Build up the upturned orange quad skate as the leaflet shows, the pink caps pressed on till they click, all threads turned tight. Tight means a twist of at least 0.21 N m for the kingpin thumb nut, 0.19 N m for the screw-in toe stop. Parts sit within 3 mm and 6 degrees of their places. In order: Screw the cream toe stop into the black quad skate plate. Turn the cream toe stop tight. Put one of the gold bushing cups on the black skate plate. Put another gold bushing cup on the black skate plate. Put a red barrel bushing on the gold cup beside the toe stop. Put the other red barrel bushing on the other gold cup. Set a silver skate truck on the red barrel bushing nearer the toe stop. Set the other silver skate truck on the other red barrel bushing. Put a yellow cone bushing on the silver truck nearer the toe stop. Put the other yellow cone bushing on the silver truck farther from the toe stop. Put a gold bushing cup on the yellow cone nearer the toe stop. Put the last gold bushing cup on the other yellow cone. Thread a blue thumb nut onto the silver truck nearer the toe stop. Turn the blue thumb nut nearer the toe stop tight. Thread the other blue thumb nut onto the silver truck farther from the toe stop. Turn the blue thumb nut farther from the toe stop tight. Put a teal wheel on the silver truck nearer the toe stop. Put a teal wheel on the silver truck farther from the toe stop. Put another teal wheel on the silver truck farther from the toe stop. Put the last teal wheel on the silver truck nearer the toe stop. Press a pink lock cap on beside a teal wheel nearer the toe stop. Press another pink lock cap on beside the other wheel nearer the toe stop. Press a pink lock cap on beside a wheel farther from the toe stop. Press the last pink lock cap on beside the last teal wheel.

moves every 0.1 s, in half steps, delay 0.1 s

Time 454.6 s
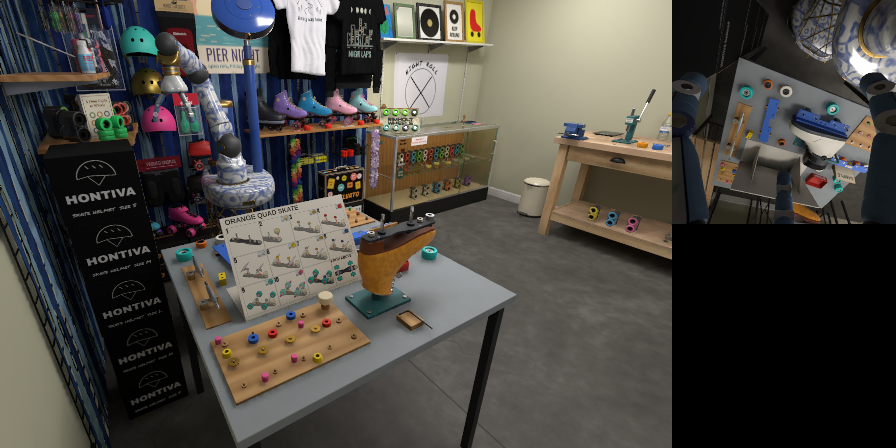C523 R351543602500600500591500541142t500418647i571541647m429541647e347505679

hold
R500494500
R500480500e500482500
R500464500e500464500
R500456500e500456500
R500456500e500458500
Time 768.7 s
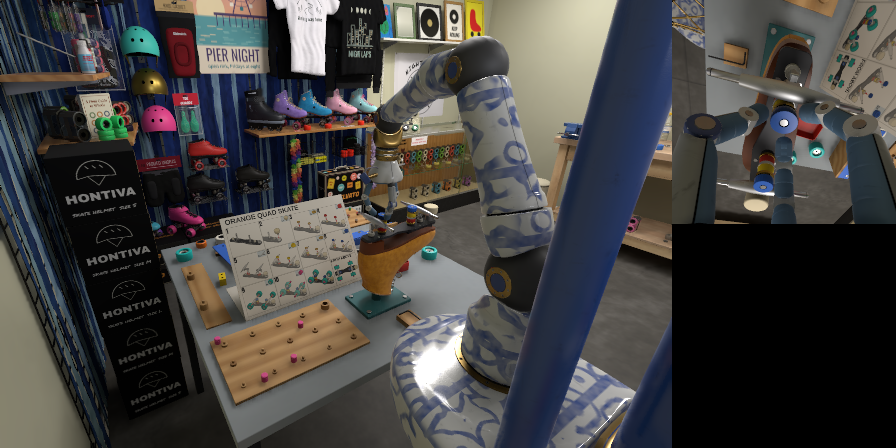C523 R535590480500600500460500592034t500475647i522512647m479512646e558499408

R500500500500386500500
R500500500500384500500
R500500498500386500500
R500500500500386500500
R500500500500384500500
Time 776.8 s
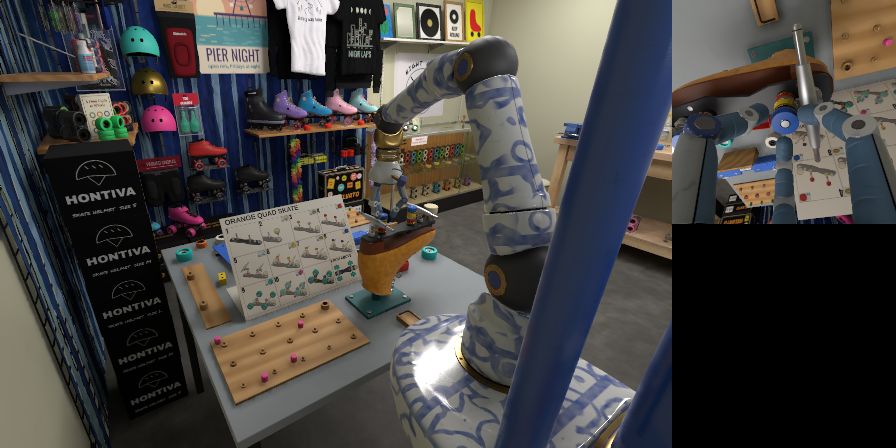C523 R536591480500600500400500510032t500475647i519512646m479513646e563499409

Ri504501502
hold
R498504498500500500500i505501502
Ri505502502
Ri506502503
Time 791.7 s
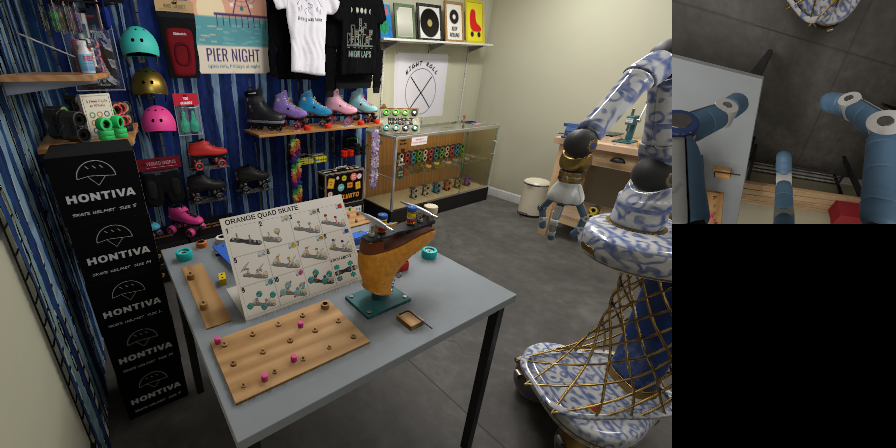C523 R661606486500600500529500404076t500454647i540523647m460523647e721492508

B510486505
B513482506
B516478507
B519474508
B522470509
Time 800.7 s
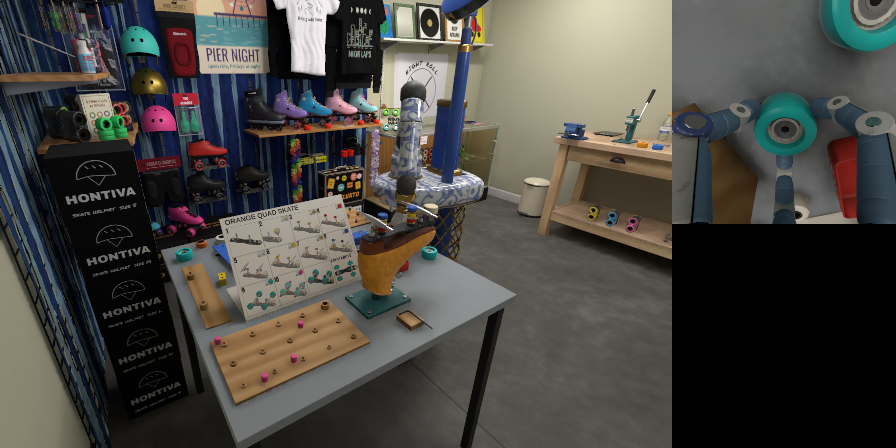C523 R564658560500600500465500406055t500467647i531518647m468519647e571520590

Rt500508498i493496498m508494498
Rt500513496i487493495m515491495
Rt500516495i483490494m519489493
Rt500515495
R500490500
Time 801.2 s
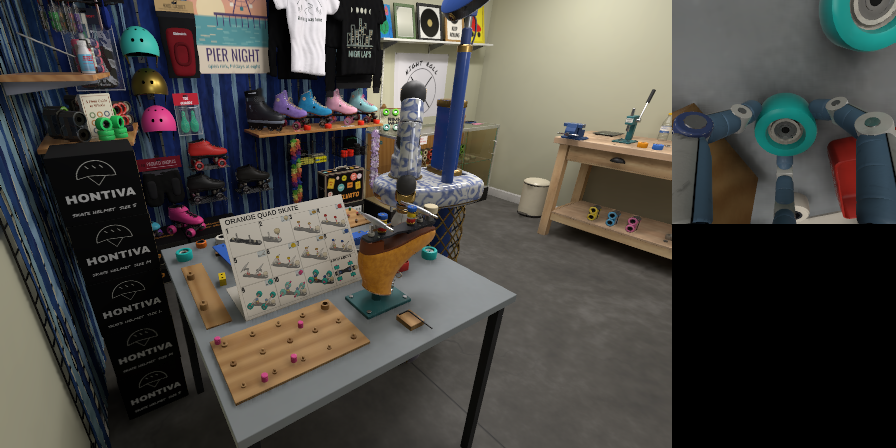C523 R564658560500600500465500406052t500469647i530517646m469519646e571520590

R500472500m517488494
R500444500498504498500
R500416500496508496500
R498394500494512494500
R494380498492516492500
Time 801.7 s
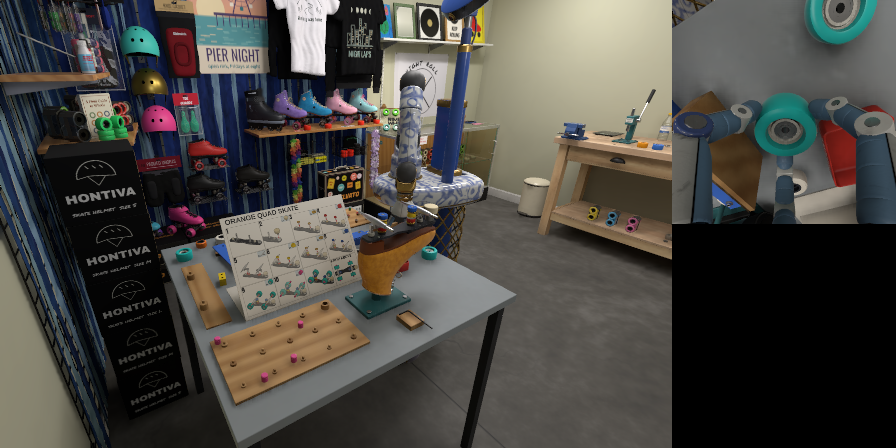C523 R565644559501600498461498408052t500469647i529517646m469519646e571512597

R492372494488522488500
R488370492485530484500e503440600
R482370489481542477500e505452598
R477374483477554467500
R471392479475562455500
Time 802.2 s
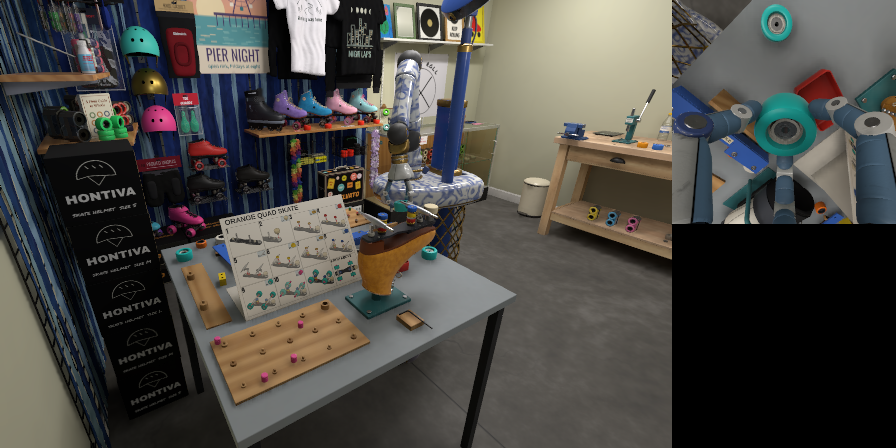C523 R562609557513597480435493424052t500469647i529517646m469519646e572495624

R467416475474568445500
R463442471476570435500
R463468471480566429500
R465488471484562422500
R465502469487558416500
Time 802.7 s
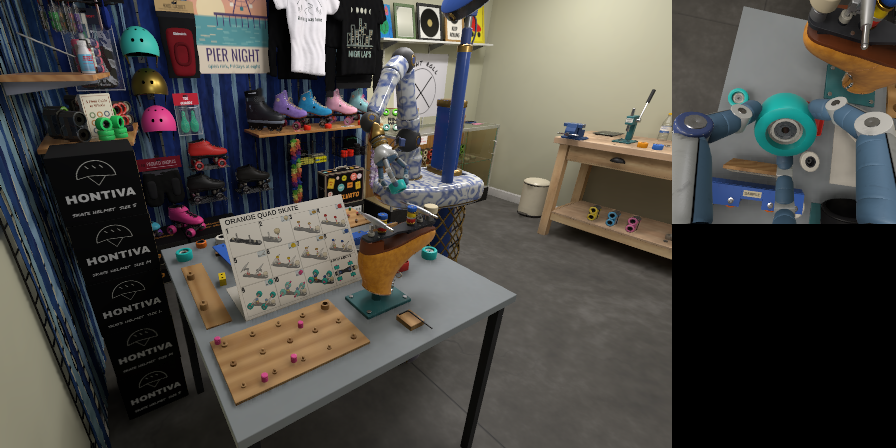C523 R554592550538574444408529474052t500469647i529517646m469519646e567492635

R469514467491550410500
R473524465493544406500
R481532461497536402500
R493536456499526400500
R504532452499518410500e412604439
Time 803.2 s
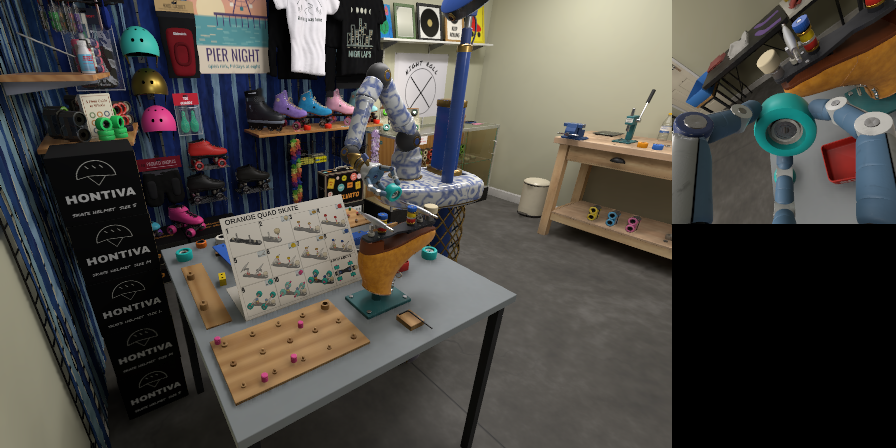C523 R548596540554527420457590501052t500469647i529517646m469519646e543506622

R516522449498510432500
R521514461499504458500
R511508484499502480500
R504502498
hold
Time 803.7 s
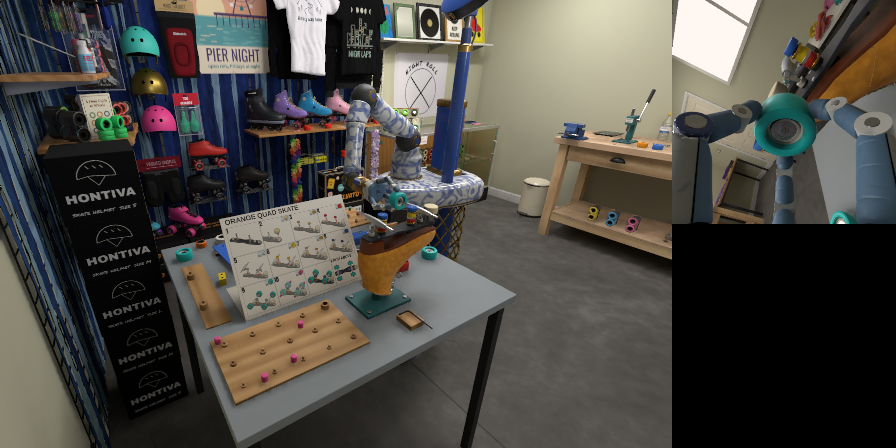C523 R551599530555500417500600500052t500469647i529517646m469519646e528524612

hold
hold
R494494486500502500500
R485486472500504500500
R483482469500504500500
R485482470500504500500
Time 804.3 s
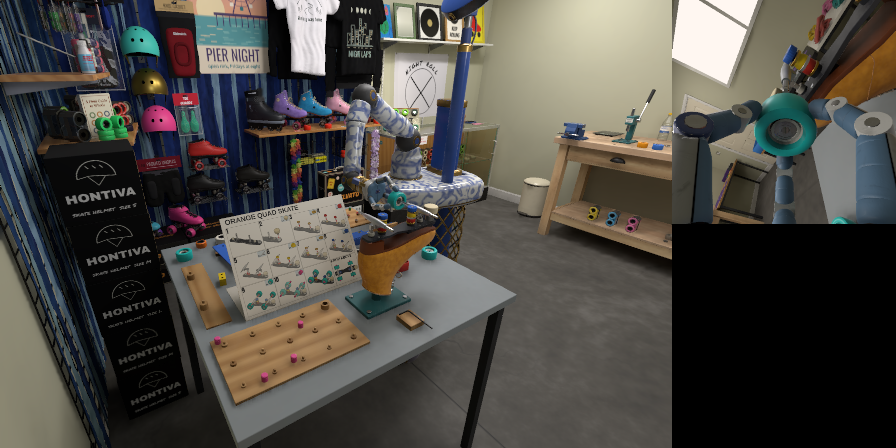C523 R549598527554500416500600500052t500469647i529517646m469519646e529524612

R495490476
R507496480
R512498486
R510500490
R508502492
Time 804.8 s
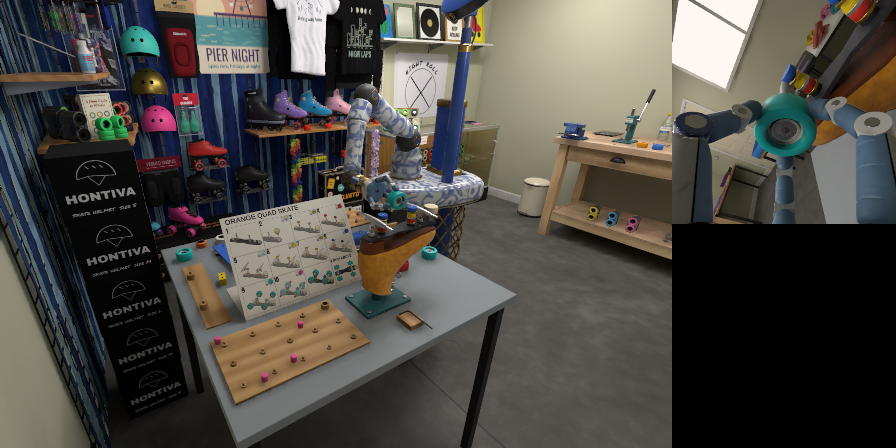C523 R548595521553500415500600500052t500469647i529517646m469519646e530524610

R508502494
R508500496
R508500496
R506500496
R504500496m517487493
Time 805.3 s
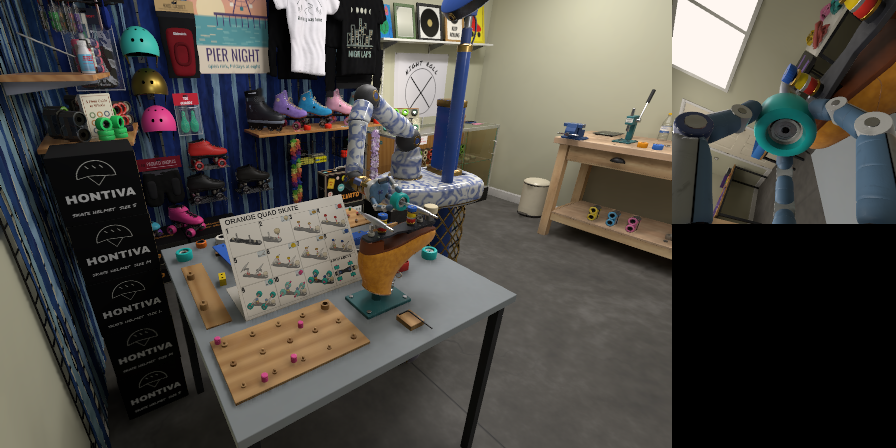C523 R550596519552500415500600500052t500469647i529517646m469519646e531525609

R502500496
R502500498
hold
hold
R508500490
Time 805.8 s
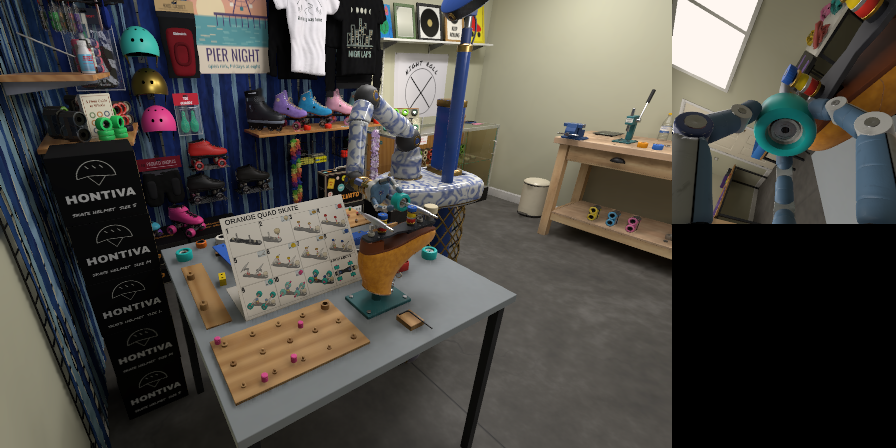C523 R551596518552500415500600500052t500468647i529517646m469518646e531525609

R513500480
R515500478
R513500482
R510500486
R506500490
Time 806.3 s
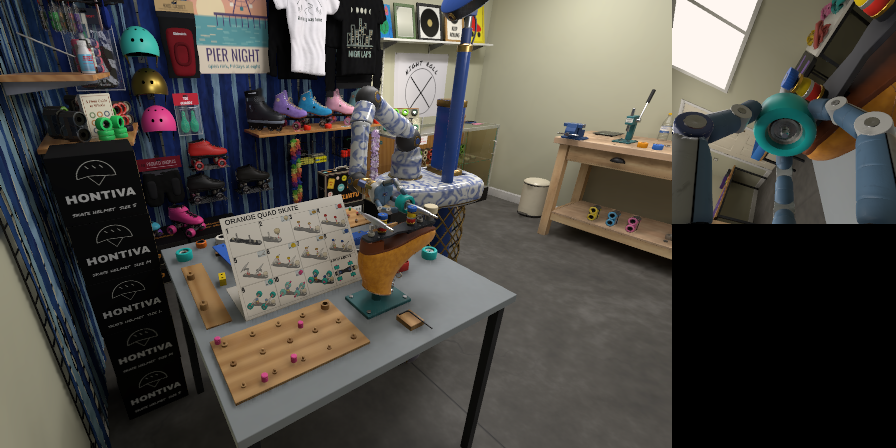C523 R554596513552500415500600500052t500468647i529517646m469518646e532526607

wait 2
R502500498t500507498i492496498m509494498
Rt500501500i500500501m501500500
Rt500499500i501500500m499500500
R502500498t500499500i501501500m499501500
Rt500498500i502501500m499501500
R498500502t500498500i502501500m498501500
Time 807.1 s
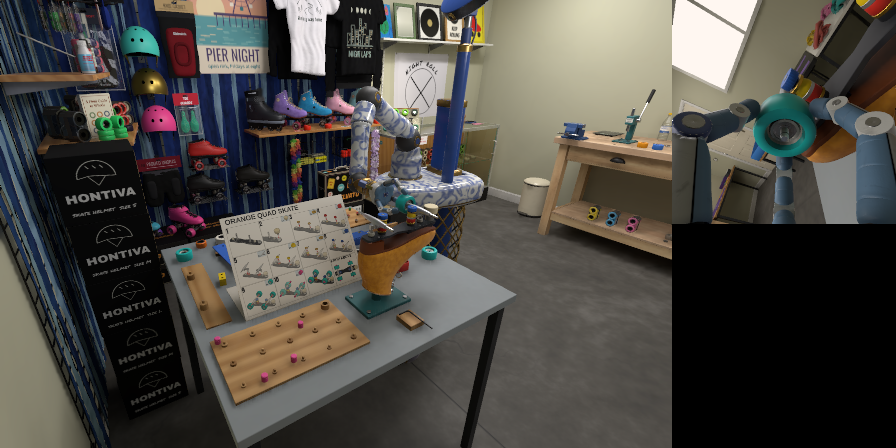C523 R554596513552500415500600500056t500466647i531518646m467519646e532526606

R489500516t500489500i507504500m493504500
R477498535500500502500t500489500i508505500m492504500
R462498559498500508500m495503500e495480528
R447498582497500518500m498501500
R435500598491500534500
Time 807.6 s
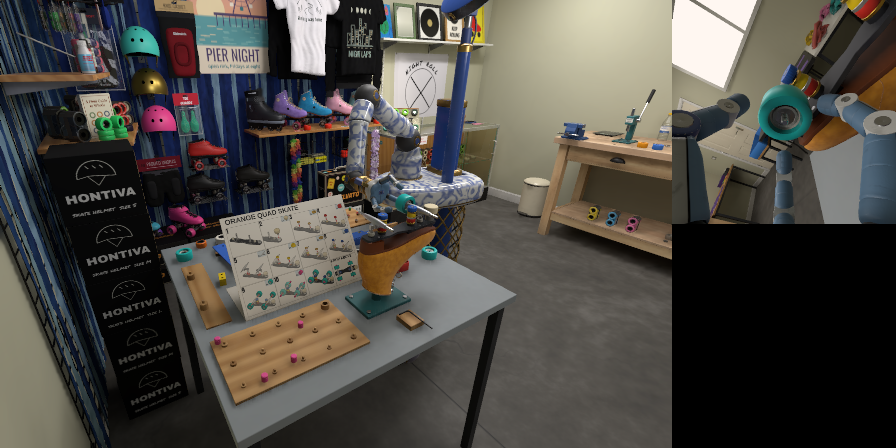C523 R549596520552501415497600500074t500455647i538522646m460523646e531524610

R425504606486500550500
R421508609484498565500
R419512607482494575500
R417514603481490581500
R413516599481486587500
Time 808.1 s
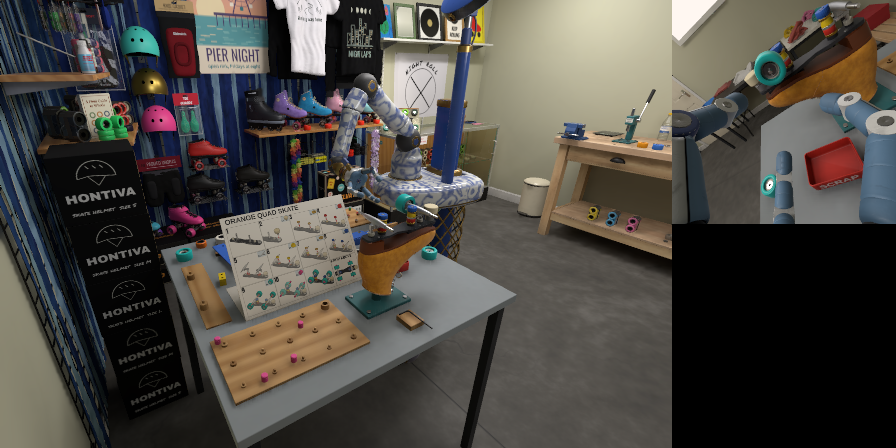C523 R530598549548518414449586489076t500454647i539523646m460523646e530514625

R409518595483480593500e501482534
R405520591485474597500
R403520583485466599500
R400522579487462598500
R398522573491458596500
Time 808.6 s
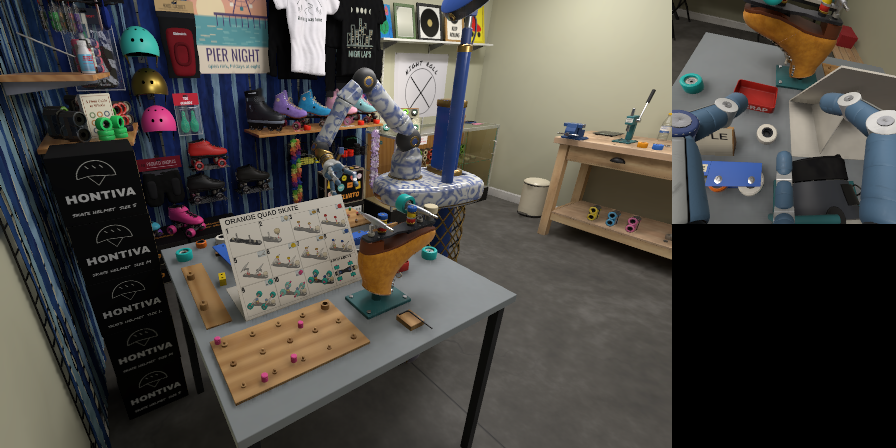C523 R507604575539544419408516465076t500454647i539523646m460523646e529510635

R396524569493452596500
R396526563497446594500
R394528559499442590500
R392530553503438586500
R390534550507434584500e470532501
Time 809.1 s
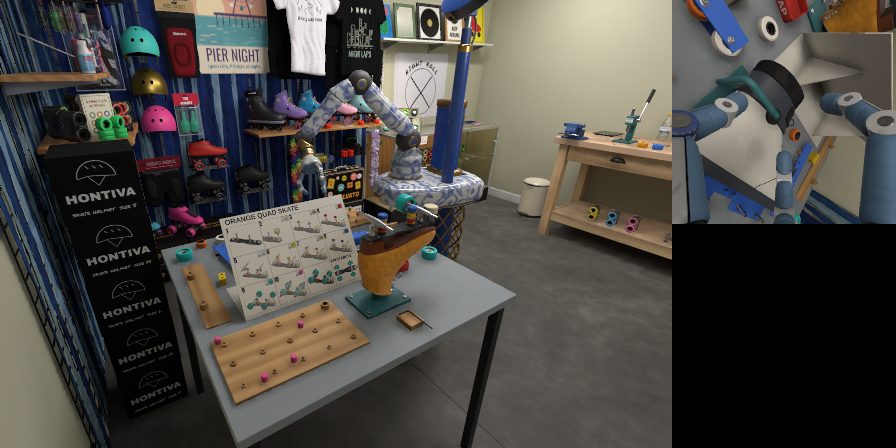C523 R479611595524569432452447430076t500454647i539523646m460523646e525513641

R387540546509432580500e466540497
R387546542512430576500
R387556538516426570500
R393566531518426563500
R407580523518434555500
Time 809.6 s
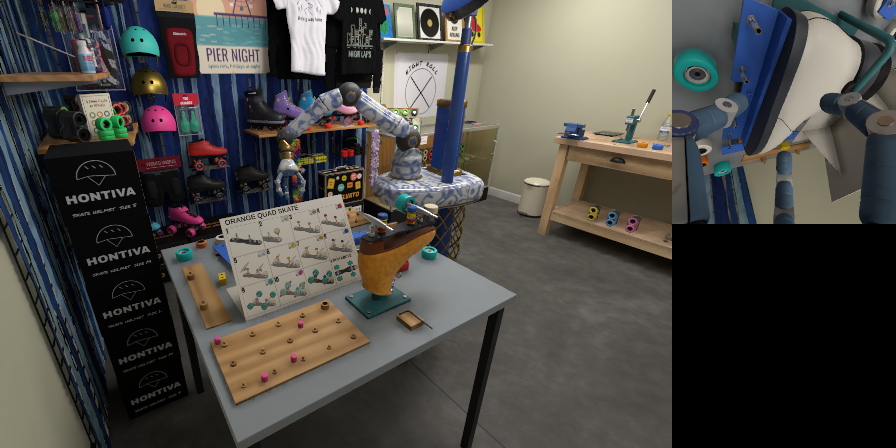C523 R449623609508587451543453423076t500454647i539523646m460523646e514526641

R424590516517444545500
R452582510511466528500
R476564503
R492536500502500504500
R498512500
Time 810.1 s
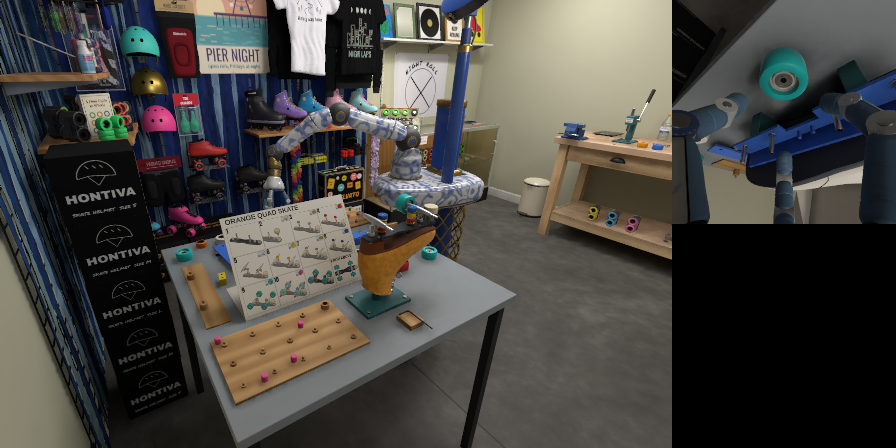C523 R433644614498593464582481445076t500454647i539523646m460523646e504545642

R500500500500500502500
hold
R500500500
R502504500
R504524506
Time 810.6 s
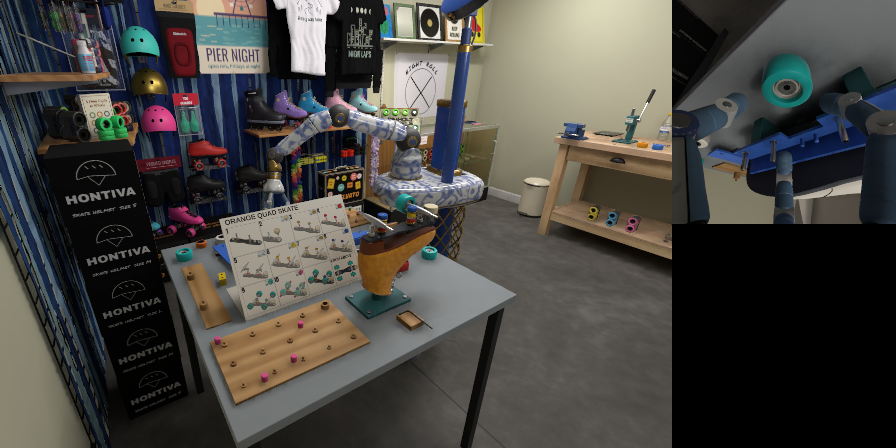C523 R432645614497593464582482445076t500454647i539523646m460523646e504545641

R506546510e492524498
R504556508
R502552502
R500536500
R500522500
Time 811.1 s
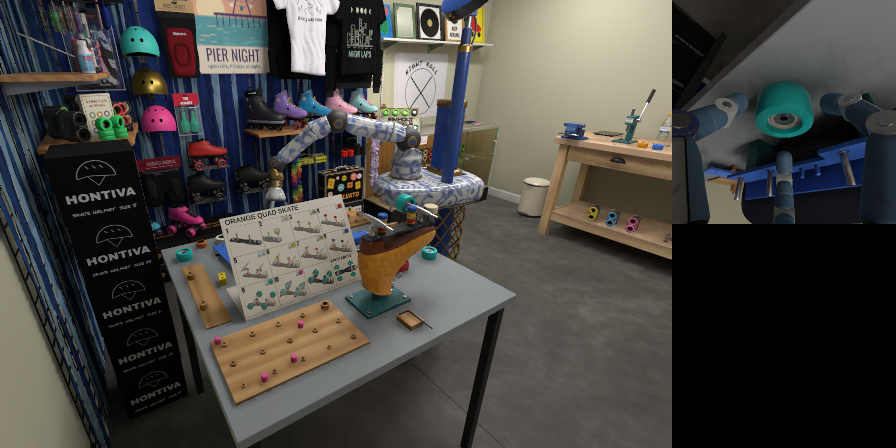C523 R433656615497593464582482445076t500454647i539523646m460523646e502552642

hold
hold
Rt500503500i498499500m502498500
Rt500505500i496497500m504497500
Rt500505500
Rt500505500i496497500m504498500
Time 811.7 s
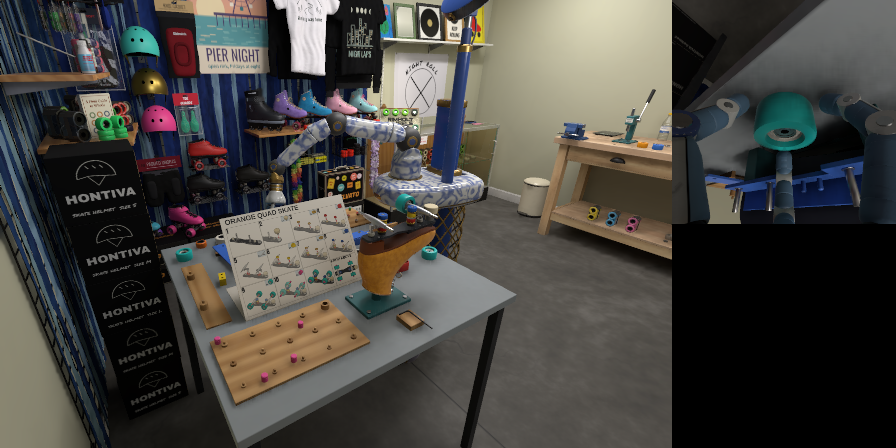C523 R433659615496593464582482445072t500457647i538522646m462522646e502554642

Rt500505500i496498500m504498500
Rt500505500i496498500m504498500
Rt500505500i496498500m504498500
Rt500505500i496498500m504498500
Rt500501500i496498500m500499500
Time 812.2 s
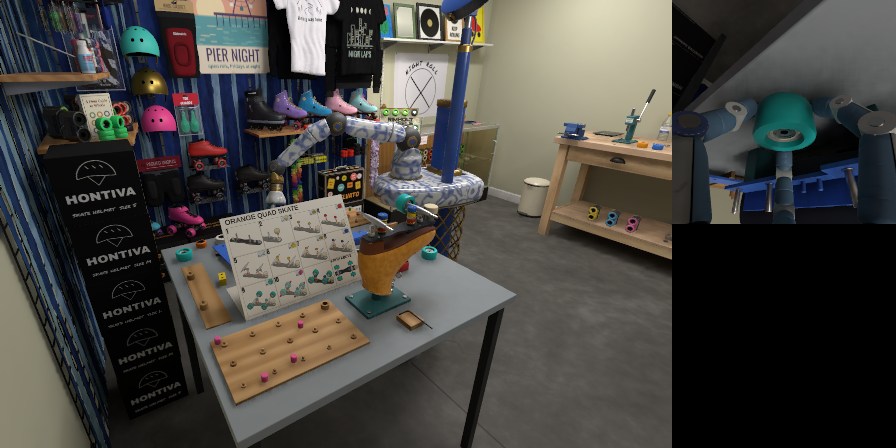C523 R433659615497593464582482445058t500464647i532518647m467519647e502554642

Rt500503499i497498499m503498499
Rt500508497i490494497m510494497
Rt500514496i485491495m517490495
R500496500t500514495i483490494m518490494
R500482500t500514496
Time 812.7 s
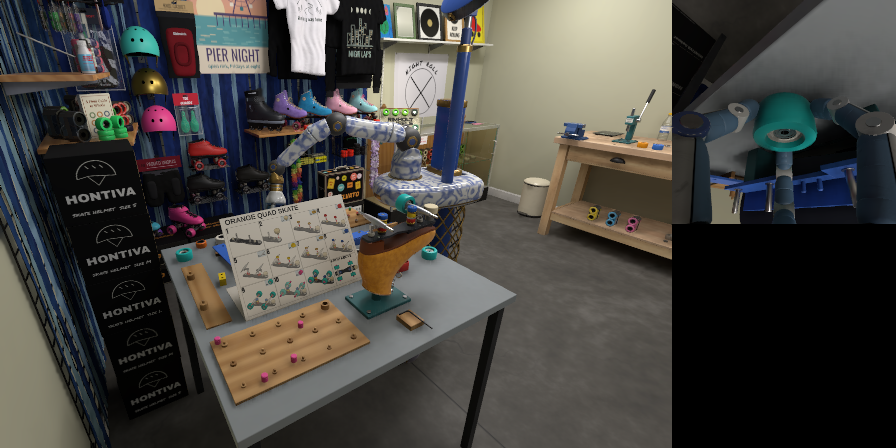C523 R433659615497593464582482445054t500466646i531518646m469518646e502554642

R500462500500502500500m516491495
R502434500498504498500t500513496
R502410498498508494500
R504392492496512488500
R508380486496516486500e526442493
